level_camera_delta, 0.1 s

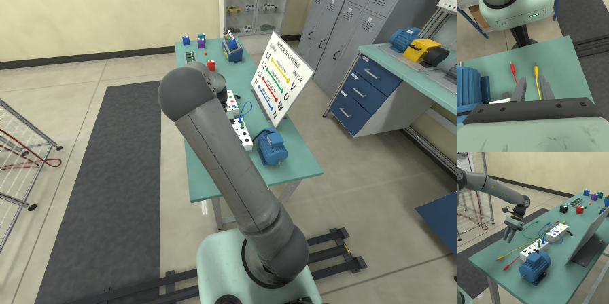R -25 540 447, 9 80 -59, -99 5 -9, 28. Camera 652, 0 80 60, 100 0 0

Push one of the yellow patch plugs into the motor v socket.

R497531495494499505500
